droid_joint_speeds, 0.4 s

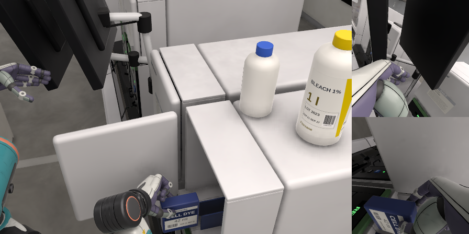R joints 44 80 35 128 98 -113 -22, 270 -406 1444, 49 -49 -72, 72 70 1, 26, tips 15 26 122, 24 66 123, 6 66 123, -8 28 64, -17 31 56. L joints 130 35 -45 115 -93 100 -44, 299 16 1643, 36 -83 -43, -92 -40 0, 93, tips 15 10 122, 21 -103 119, 4 -105 123, -13 -106 119, -28 -102 98. Torso joints 527. Camera -200 -714 2166, 67 41 -62, 51 -86 -1

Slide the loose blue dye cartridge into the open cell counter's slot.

[-0.27, -0.05, 0.08, -0.23, -0.24, 0.12, -0.33, 0.89, 0.000, 0.000, 0.000, 0.000, 0.000, 0.000, 0.000, 0.000, 0.000, 0.000, 0.000, 0.000, 0.000, 0.000, 0.000, 0.00, 0.00, 0.00, 0.00, 0.00, 0.00, 0.00, 0.00, 0.000, 0.000, 0.000, 0.000, 0.000, 0.000, 0.000, 0.000, 0.000, 0.000, 0.000, 0.000, 0.000, 0.000, 0.000, 0.000]
